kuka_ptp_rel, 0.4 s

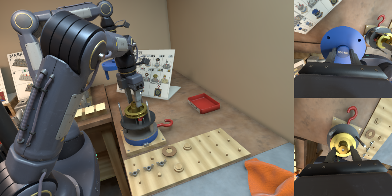R joints -26 42 31 86 -33 77 42, 383 87 188, 0 0 -100, 42 -91 0, 46. L joints -5 0 -10 87 -20 92 -5, 373 347 312, 0 0 -100, 0 -100 0, 43. Torso joints 458. Base. Camera 300 -563 525, 19 87 -45, 95 -28 -16

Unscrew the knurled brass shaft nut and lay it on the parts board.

R: PTP_REL {A1 -0.06, A2 0.17, A3 -0.07, A4 -0.24, A5 0.04, A6 0.18, A7 -0.08}
R: GRIP(6.3)
L: GRIP(33.5)
